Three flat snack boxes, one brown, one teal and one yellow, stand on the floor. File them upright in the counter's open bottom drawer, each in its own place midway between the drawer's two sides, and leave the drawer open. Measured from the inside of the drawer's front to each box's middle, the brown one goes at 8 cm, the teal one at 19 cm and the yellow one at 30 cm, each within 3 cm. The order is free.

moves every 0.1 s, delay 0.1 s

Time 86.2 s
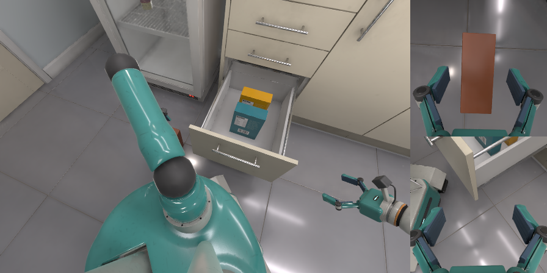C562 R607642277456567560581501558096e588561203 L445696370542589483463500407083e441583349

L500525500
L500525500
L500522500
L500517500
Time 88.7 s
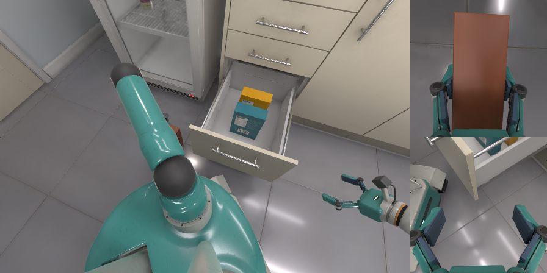C562 R607642277456567560581501558096e588561203 L445703370542589483463500407059e440591350

L513451499
L516450499
L517451499
L517451499
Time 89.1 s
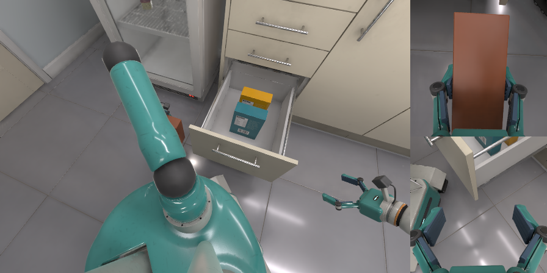C561 R607642277456567560581501558096e588561203 L451682370542589484463500407059e445572346

L517451499
L517451499
L516451499
L517451500
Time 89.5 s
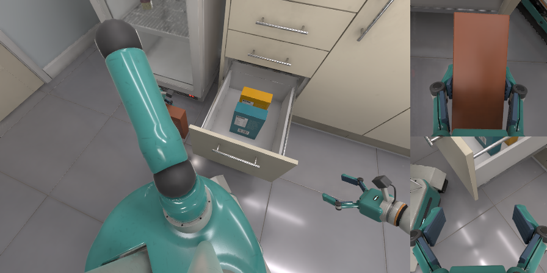C561 R607642277456567560581501558096e588561203 L459661369542589483463500407059e452555339

L517451499
L517451499500501500500
L516451499
L517451499
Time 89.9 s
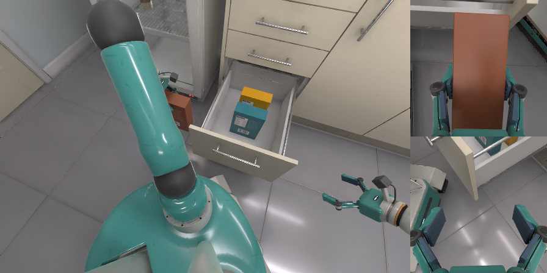C561 R607642277456567560581501558096e588561203 L466640369542589483463500407059e459542329

L517451499
L516452500
L516454500
L513461499
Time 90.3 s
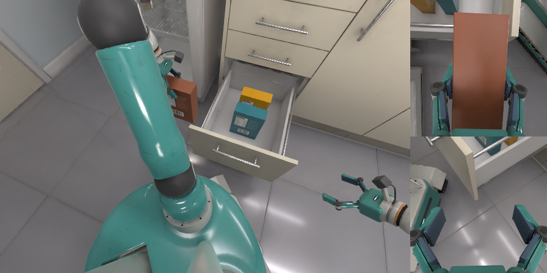C561 R607642277456567560581501558096e588561203 L474619368542589483463500407059e465534318

L509471499
L505484500
L502494500
hold
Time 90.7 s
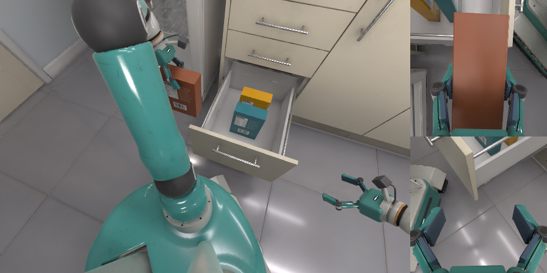C561 R607642277456567560581501558096e588561203 L477609368542589483463500407059e467531313

hold
L514499495
L529499490
L541498486
L548498484
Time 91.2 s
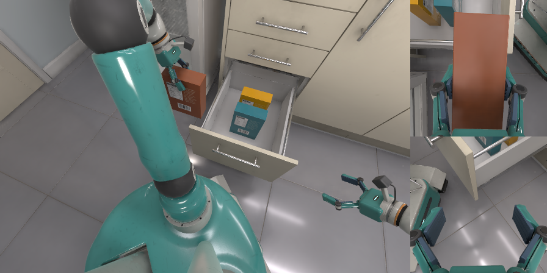C561 R607642277456567560581501558096e588561203 L484609366542589483463500407059e468529310

L551497483
L551498483
L551500482
L551501482
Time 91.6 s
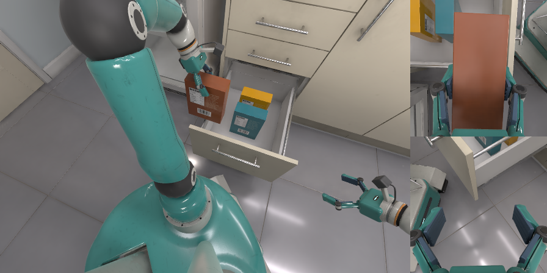C561 R607642277456567560581501558096e588561203 L506609359542589483463500407059e468527304

L551505482
L549511481
L546519482
L543526483
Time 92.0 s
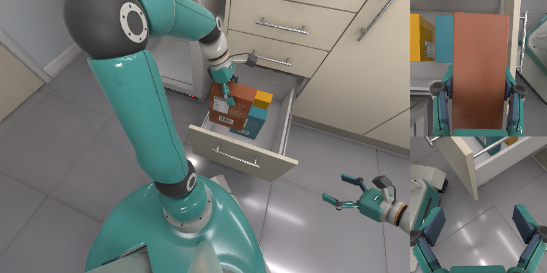C561 R607642277456567560581501558096e588561203 L528613350542589483463500407059e469528306

L535535486500500499500
L526542490
L515548494
L506552497
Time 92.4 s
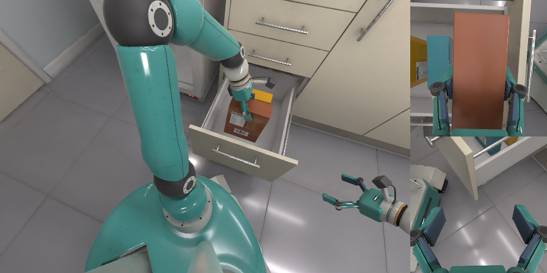C561 R607642277457567560581500558096e588561203 L544628344542589483463500407059e478531316

L501552500
L499549500
L498542500
L498534500
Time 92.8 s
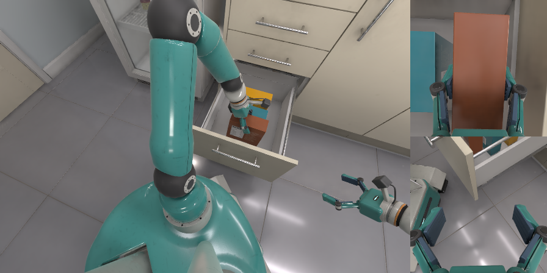C562 R607642277456567560581501558096e588561203 L546651343543589483463500407059e487540329

L499526500
L499519500
L499512500
L499507500
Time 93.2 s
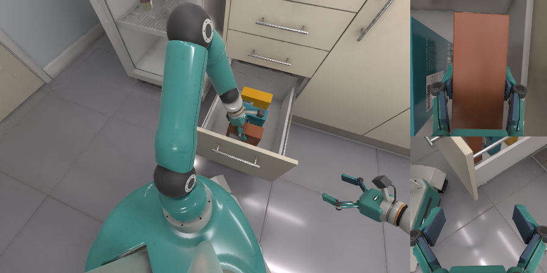C562 R607642277456567560581501558096e588561203 L545664343542589483463500407059e492548337

L500503499
hold
hold
L500498500
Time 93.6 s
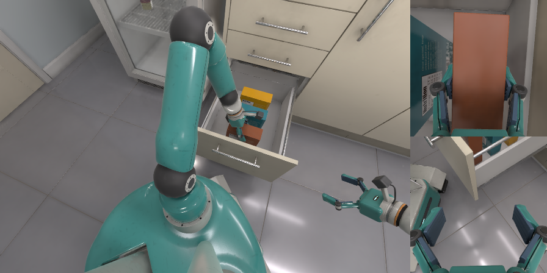C561 R607642277456567560581501558096e588561204 L545666344543589483463500407059e493550339

hold
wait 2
L500499500500500500519
hold
hold
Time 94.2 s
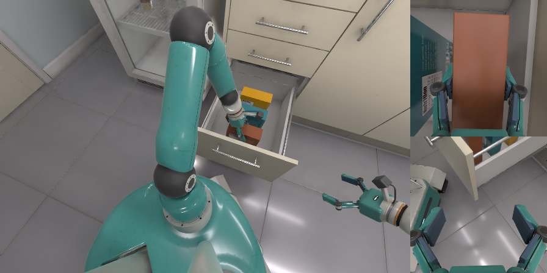C561 R607642277456567560581501558096e588561203 L545666344542589483463500407059e493550339

hold
hold
hold
L500498500
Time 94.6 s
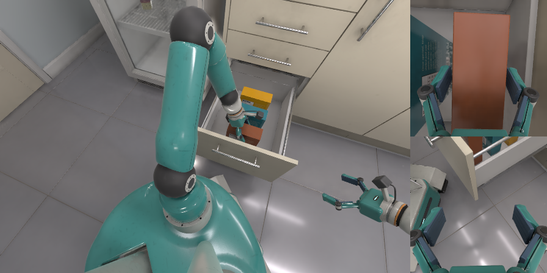C561 R607642277456567560581501558096e588561203 L545666344542589483463500407078e493550339

L500491499
L500480499
L500468499
L500460501
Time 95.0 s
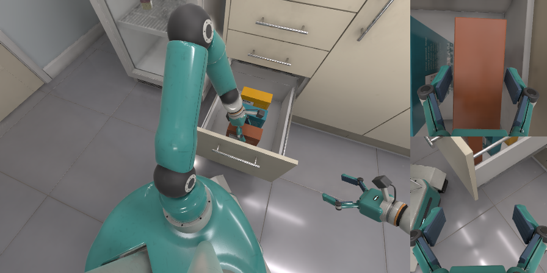C561 R607642277456567560581501558096e588561203 L545662343542589483463500407078e492547336

L501455503
L502454506
L503456510
L505460514
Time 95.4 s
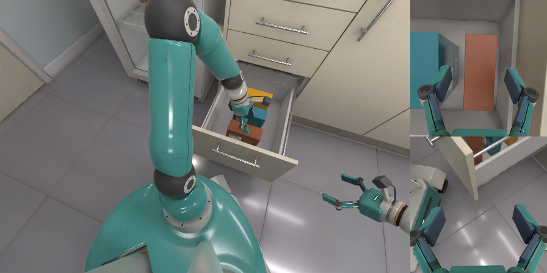C561 R607642277456567560581501558096e588561204 L546644345542589483463500407078e485537325

L505469513
L504478509
L503488505
L501495502
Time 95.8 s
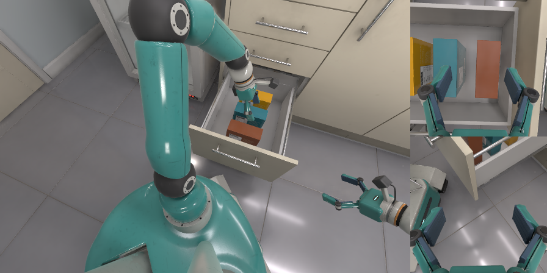C561 R607642277456567560581501558096e588561203 L548630350542589483463500407078e482534321

hold
hold
hold
hold
